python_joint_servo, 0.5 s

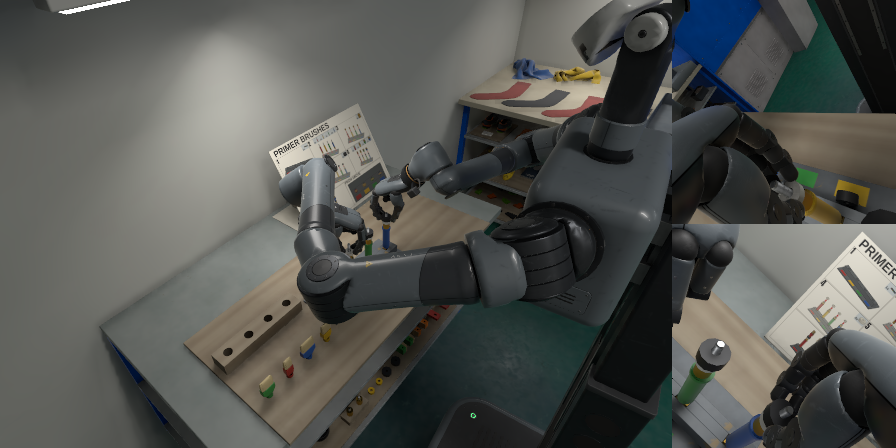R joints 30 50 -53 131 19 -85 69, 492 -94 157, 0 1 -100, 100 6 0, 19, tips 16 29 123, 25 66 125, 6 64 124, -13 42 57. L joints 62 44 -59 90 112 -87 -84, 510 65 150, 0 -1 -100, 74 68 0, 14, tips 17 -31 123, 25 -63 124, 6 -60 124, -13 -42 57. Torso joints 751. Camera 38 711 875, 48 -61 -63, -81 -58 -6
right.servo_j([0.517, 0.880, -0.924, 2.294, 0.337, -1.479, 1.207])
right.gripper.move(0.019)
right.move_thumb(0.016, 0.029, 0.123)
right.move_index(0.025, 0.066, 0.125)
right.move_middle(0.006, 0.064, 0.124)
right.move_ring(-0.013, 0.042, 0.057)
left.servo_j([1.085, 0.769, -1.035, 1.565, 1.947, -1.517, -1.464])
left.gripper.move(0.014)
left.move_thumb(0.017, -0.031, 0.123)
left.move_index(0.025, -0.063, 0.124)
left.move_middle(0.006, -0.060, 0.124)
left.move_ring(-0.013, -0.042, 0.057)
torso.move(0.751)

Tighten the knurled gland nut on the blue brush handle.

right.servo_j([0.560, 0.617, -0.968, 2.163, 0.157, -1.945, 1.648])
right.gripper.move(0.024)
right.move_thumb(0.016, 0.026, 0.123)
right.move_index(0.025, 0.069, 0.125)
right.move_middle(0.006, 0.068, 0.124)
right.move_ring(-0.014, 0.042, 0.057)
left.servo_j([1.178, 0.615, -1.095, 1.410, 1.921, -1.799, -1.865])
left.gripper.move(0.020)
left.move_thumb(0.017, -0.027, 0.123)
left.move_index(0.025, -0.066, 0.124)
left.move_middle(0.006, -0.064, 0.124)
left.move_ring(-0.014, -0.041, 0.057)
